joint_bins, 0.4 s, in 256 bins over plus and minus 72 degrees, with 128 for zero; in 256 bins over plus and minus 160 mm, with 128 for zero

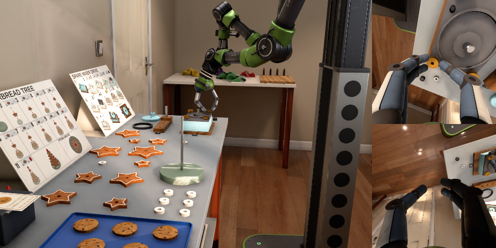R joints 25 -3 132 -45 -112 -121, 346 -427 1163, 3 -4 -100, 29 96 -3, 27, tips 0 -23 145, 12 21 146, -12 21 146. L joints -51 19 66 -26 -71 -116, 421 -168 940, -19 -3 -98, 98 11 -19, 20, tips 0 19 145, 12 -18 147, -12 -19 147. Torso joints 836. Base. Camera 445 1555 1302, 4 -97 -25, -100 -5 1

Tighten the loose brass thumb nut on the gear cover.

128 128 128 128 128 128 55 128 128 128 128 128 128 128 128 128 132 130 126 134 98 189 44 128 129 128 128 126 128 128 126 128 128 128 128 128
